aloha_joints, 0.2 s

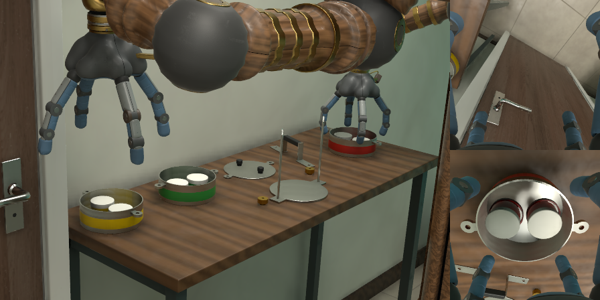R joints 82 93 -115 97 90 -65 -118, 555 -623 67, 0 1 -100, -67 74 1, 157, tips 0 -88 179, 88 0 179, 0 89 179, -89 0 179. L joints 100 94 -79 132 100 -96 16, 414 500 323, 0 0 -100, -96 29 0, 195, tips 0 110 179, 110 0 179, 0 -110 179, -110 0 179. Torso joints 403. Camera -506 1327 711, 59 -74 -32, -77 -63 4
[1.742, 1.634, -1.376, 2.299, 1.746, -1.673, 0.279, 1.00, 0.000, 0.110, 0.179, 0.110, 0.000, 0.179, 0.000, -0.110, 0.179, -0.110, 0.000, 0.179, 1.429, 1.621, -2.003, 1.694, 1.575, -1.136, -2.053, 0.81, 0.000, -0.088, 0.179, 0.088, 0.000, 0.179, 0.000, 0.089, 0.179, -0.089, 0.000, 0.179, 0.403]

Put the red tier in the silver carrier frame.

[1.743, 1.634, -1.376, 2.300, 1.746, -1.673, 0.279, 1.00, 0.000, 0.110, 0.179, 0.110, 0.000, 0.179, 0.000, -0.110, 0.179, -0.110, 0.000, 0.179, 1.420, 1.605, -2.029, 1.681, 1.559, -1.109, -2.050, 0.74, 0.000, -0.078, 0.179, 0.079, 0.000, 0.179, 0.000, 0.081, 0.179, -0.081, 0.000, 0.179, 0.403]
